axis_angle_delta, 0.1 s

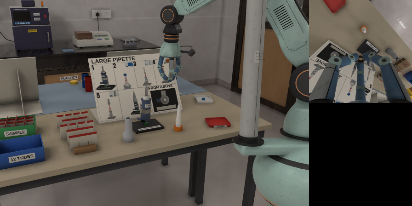R 308 405 220, 1 1 -100, -52 86 1, 13, tips 0 -14 146, 12 8 146, -13 8 146. Base. Camera -902 531 555, 94 -5 -35, -5 -100 1

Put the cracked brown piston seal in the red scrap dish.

position: 0.4 -5.8 -1.7; rotation: -0.02 0.02 -1.00 10.2; gripper: 0.0; thumb: 0.0 0.7 -0.3; index: -1.0 -0.6 -0.5; middle: 1.0 -0.5 -0.5
base: 0.0 0.0 0.0
